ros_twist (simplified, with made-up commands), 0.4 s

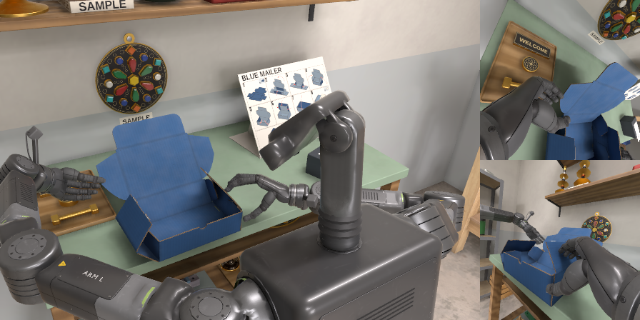R 494 -87 887, 26 81 -53, 68 23 69, 75, tips 15 2 125, 21 92 125, 4 92 125, -13 93 122, -28 93 108. L 697 226 935, -14 -93 -33, -84 -7 55, 40, tips 15 -19 124, 21 -74 125, 4 -74 125, -13 -75 121, -27 -78 109. Base. Camera -299 414 1569, 73 -46 -51, -52 -86 4

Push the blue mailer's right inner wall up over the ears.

right_twist: {linear: {x: -0.001, y: 0.001, z: 0.000}, angular: {x: 0.00, y: 0.00, z: 0.00}}
right_gripper: {position: 0.075}
right_thumb: {thumb_x: 0.000, thumb_y: 0.000, thumb_z: 0.000}
right_index: {index_x: 0.000, index_y: 0.000, index_z: 0.000}
right_middle: {middle_x: 0.000, middle_y: 0.000, middle_z: 0.000}
right_ring: {ring_x: 0.000, ring_y: 0.000, ring_z: 0.000}
right_little: {little_x: 0.000, little_y: 0.000, little_z: 0.000}
left_twist: {linear: {x: 0.059, y: -0.029, z: -0.019}, angular: {x: 0.14, y: 0.11, z: 0.18}}
left_gripper: {position: 0.029}
left_thumb: {thumb_x: 0.000, thumb_y: -0.012, thumb_z: -0.002}
left_index: {index_x: 0.000, index_y: 0.014, index_z: 0.000}
left_middle: {middle_x: 0.000, middle_y: 0.016, middle_z: 0.000}
left_ring: {ring_x: 0.000, ring_y: 0.015, ring_z: 0.000}
left_little: {little_x: 0.000, little_y: 0.015, little_z: 0.000}
cmd_vel: {linear: {x: 0.000, y: 0.000}, angular: {z: 0.000}}
